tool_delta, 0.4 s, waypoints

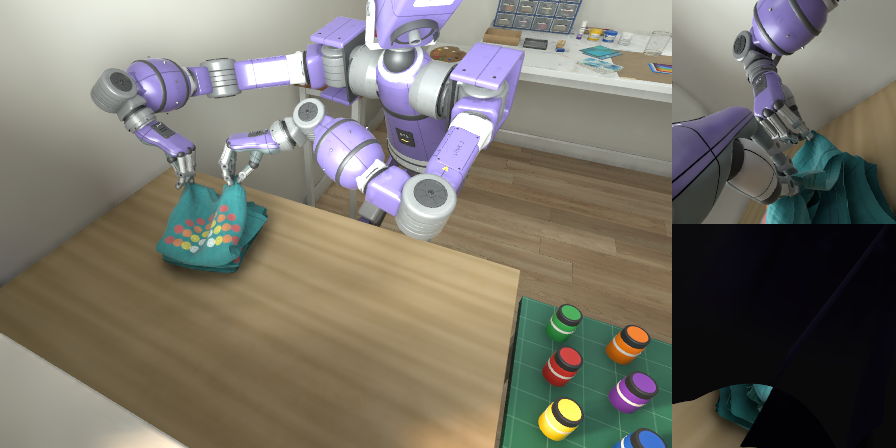R -352 506 710, -1 99 -14, 97 -3 -24, 0, tips 13 46 124, 23 56 127, 3 44 123, -13 46 122. L -231 484 687, -46 86 -22, 89 46 -4, 0, tips 16 -36 125, 22 -51 126, 9 -51 127, -13 -47 122. Base. Camera 1404, 0 67 74, 100 1 0

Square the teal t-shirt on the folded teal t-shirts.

R512499514498499498500t506531483i496474488m501496498 L513526512495501501500t504462481i496523488m497514492r500500500 B500500500
